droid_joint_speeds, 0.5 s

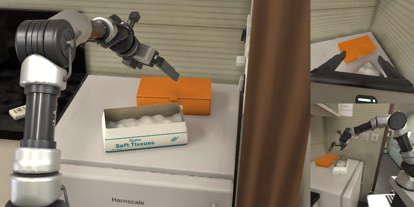R joints 11 29 -14 85 -27 27 -134, 662 -328 194, 50 -52 -69, -72 -69 0, 128. Torso joints 162. Camera -757 -135 893, 86 -11 -50, -14 -99 -1

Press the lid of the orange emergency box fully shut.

done
